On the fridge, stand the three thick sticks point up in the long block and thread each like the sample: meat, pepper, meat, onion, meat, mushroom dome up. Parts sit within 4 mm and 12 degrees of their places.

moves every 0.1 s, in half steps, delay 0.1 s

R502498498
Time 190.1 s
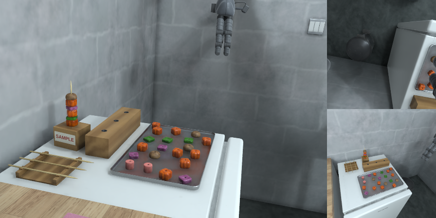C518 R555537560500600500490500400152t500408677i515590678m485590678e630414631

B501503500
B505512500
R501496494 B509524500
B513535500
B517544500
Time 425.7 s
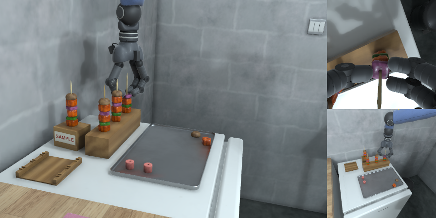C518 R473575513500600500568500573019t500477659i515518661m485518660e562447561

R502462498t500493500i500510500m500509500
R502440496t500496499i500508499
R502424496
R500428496
R504444496
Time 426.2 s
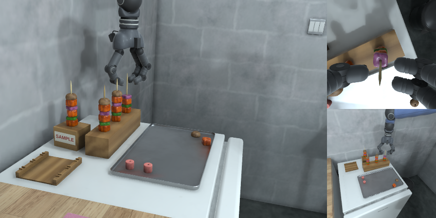C518 R473563513500600500568500573033t500471659i515527660m485527660e565442561

R519470492500496500500
R536492486500492500500e513494509
R557508476500488500500e518498516
R576520470500482498500
R586528465500476498500
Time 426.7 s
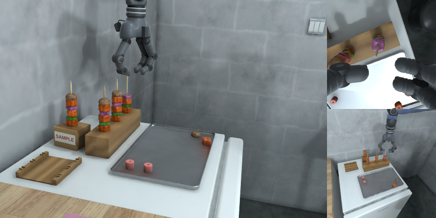C518 R480557510499600500564500577034t500471658i515527660m485527660e570438564

R589532464500472500500
R591538464498468500500e521514527
R591540462498466498500
R589540462500468498500
R589542464500468498500
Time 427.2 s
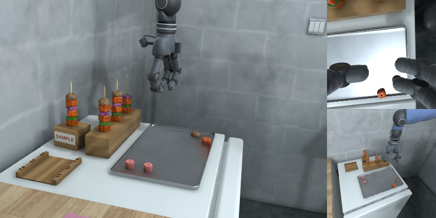C518 R505567500500600500540500592034t500471658i515527660m485527660e576440571

R588546466498470500500e508520515
R584548465498474500500e504542521
R584550465498478498500e499566526
R578556468500486498500
R563556475500492500500
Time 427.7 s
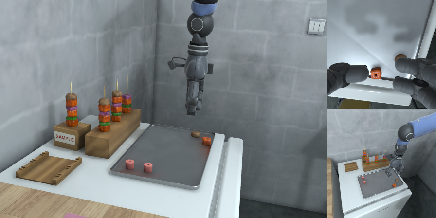C518 R528581491500600500514500599034t500471658i515527660m485527660e576449575

R547552479
R528544487
R511534495
R502518498
hold
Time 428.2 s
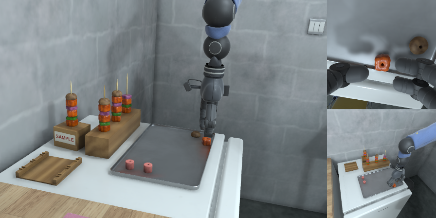C518 R539595487500600500511500599034t500471658i515527660m485527660e572459575

hold
hold
R502510498500504500500e503526508
R502522498500506500500e504550517
R502524498e504544517
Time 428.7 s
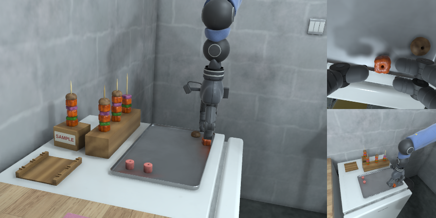C518 R539597487500600500512500599034t500471658i515527660m485527660e572461576

R502520498500502500500
hold
R502500496
hold
hold
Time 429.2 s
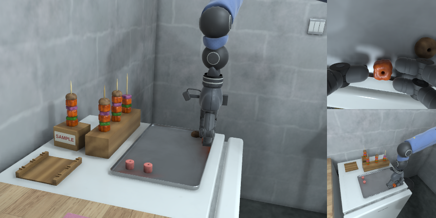C518 R539601487500600500514500599034t500471658i515527660m485527660e571467577

Rt500505500i500496500m500496500
Rt500506500i500495500m500495500
Ri500495500m500495500
Rt500503500i500495500m500495500
Rt500502500i500495500m500495500
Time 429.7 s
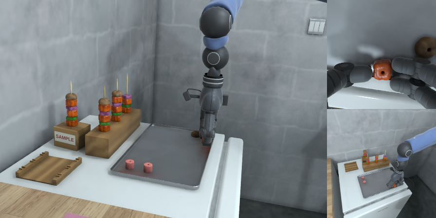C518 R539601487500600500514500599024t500476658i515523660m485523660e571467577

Rt500502500i500495500m500495500
Rt500503500i500495500m500495500
Rt500500499i500499499m500499499
Rt500502498i500498498m500498498
Rt500504497i500497497m500497497
R502494498i500497499
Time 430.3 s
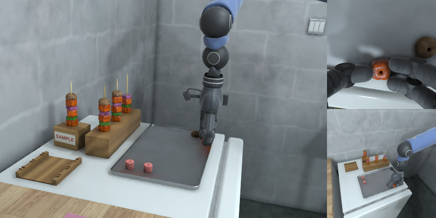C518 R539601487500600500514500599019t500477658i515519660m485519660e571467577

R502482498t500505498i500496499m500496499
R500466498
R496446500
R492430501t500505498m500495498
R479418506500504500500e524454505
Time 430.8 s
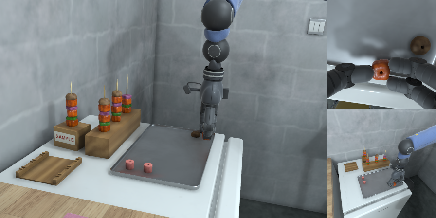C518 R538594487500600500514500599019t500478658i515519660m485519660e574464578

R462412512500510500500e524450503
R450414517500516498500e520454500
R441420520500520498500e514462498
R435424521502524500500
R429430522502524500500
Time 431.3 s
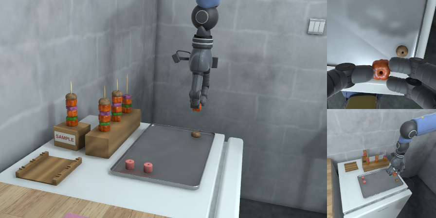C518 R527572491500600499525501597018t500478658i515519660m485518660e579451578

R427438524502524500500e498460482
R421440525500526500500e495446471
R419446525502526500500e489458473
R417454527502524500500e481480476
R414464529502522500500e475492475
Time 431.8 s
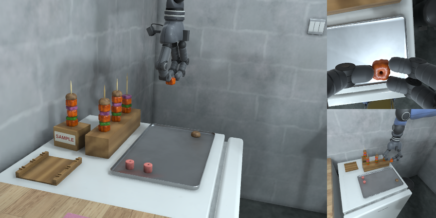C518 R505555499501600499548500588018t500478658i515519660m485518660e578439572

R412472530502520502500e471498473
R418484527502516502500e469502472
R429494522502512502500
R448500516502506502500
R467502510502502502500
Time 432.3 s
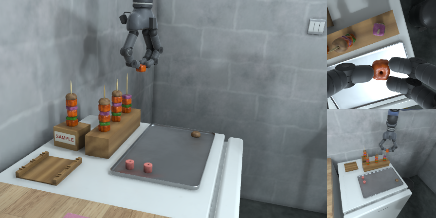C518 R482550507501600499562500578018t500478658i515519660m485518660e570438564

R483502504
hold
hold
hold
hold
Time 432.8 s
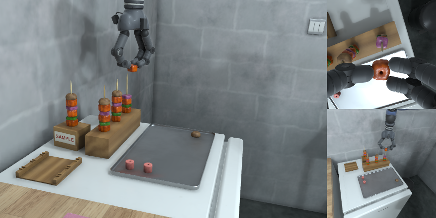C518 R477550509500600500563500578018t500478658i515519660m485518660e568438563

R498498500
R496498504
R495498506
R496498504i500495498m500496498
R496498504
